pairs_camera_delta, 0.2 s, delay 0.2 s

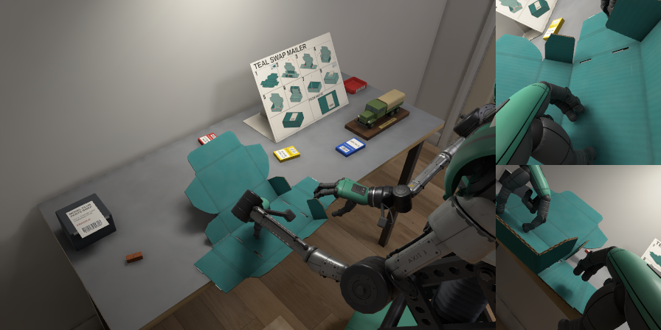R 239 122 1238, -54 45 71, -74 -66 -14, 63, tips 15 7 125, 24 86 125, 6 86 125, -9 40 66, -21 39 60. L 35 180 1172, -1 75 66, -24 64 -73, 46, tips 15 -16 124, 24 -80 125, 6 -75 125, -10 -41 61, -21 -40 55. Base. Camera 919, 0 -76 -65

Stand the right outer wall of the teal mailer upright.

R: position x=-23 y=-11 z=+8 rotation rx=-0.1 ry=-0.5 rz=-0.2 grip=+1 thumb thumb_x=+0 thumb_y=-1 thumb_z=+0 index index_x=+0 index_y=+0 index_z=+0 middle middle_x=+0 middle_y=+0 middle_z=+0 little little_x=+0 little_y=+0 little_z=+0 | L: position x=+2 y=+13 z=+7 rotation rx=-0.5 ry=+0.3 rz=-0.1 grip=-15 thumb thumb_x=+0 thumb_y=-2 thumb_z=+0 index index_x=+0 index_y=+4 index_z=+0 middle middle_x=+0 middle_y=-1 middle_z=+0 ring ring_x=+0 ring_y=+0 ring_z=+1 little little_x=+0 little_y=+0 little_z=+1 | base forward=+0 left=+0 turn_left=+0.0
